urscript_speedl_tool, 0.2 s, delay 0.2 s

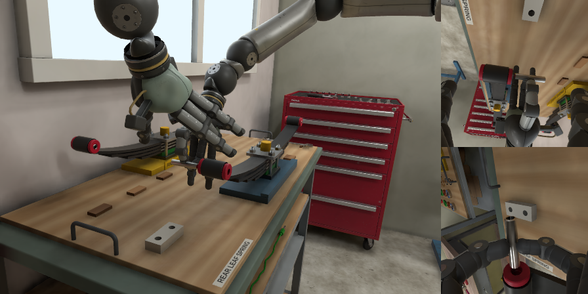R -63 210 627, -28 72 -64, 31 70 65, 5, tips 0 -14 129, 23 92 138, 0 9 131, -23 92 138. L -64 137 544, 23 84 49, -93 4 37, 126, tips 0 76 145, 23 -102 130, 0 -74 147, -23 -103 129. Base. Camera 343, 1 26 97, 100 -5 0

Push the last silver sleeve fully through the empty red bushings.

speedl(in_tool([0.001, 0.001, -0.001, 0.00, 0.00, 0.00]), a=5) # right
rq_move(255) # right
set_thumb([0.000, 0.000, 0.000]) # right
set_index([0.000, 0.000, 0.000]) # right
set_middle([0.000, 0.000, 0.000]) # right
set_ring([0.000, 0.000, 0.000]) # right
speedl(in_tool([-0.011, -0.004, 0.077, -0.01, -0.04, -0.01]), a=5) # left
rq_move(0) # left
set_thumb([0.000, 0.000, 0.000]) # left
set_index([0.000, 0.000, 0.000]) # left
set_middle([0.000, 0.000, 0.000]) # left
set_ring([0.000, 0.000, 0.000]) # left
set_base([0.000, 0.000, 0.00])
